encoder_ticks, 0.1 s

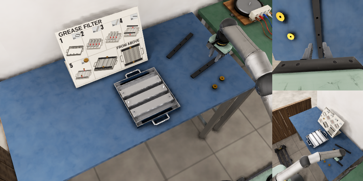R joints 0 60 -22 48 20 75 60, 730 -113 76, 0 0 -100, 98 22 0, 30. Torso joints 505. Base. Camera 186 654 1113, 44 -25 -86, -44 -90 3
2053,2726,1795,2596,2271,2901,2730,30,505,0,0,2048

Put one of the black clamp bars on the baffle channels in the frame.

2044,2735,1799,2615,2273,2874,2732,30,504,0,0,2048
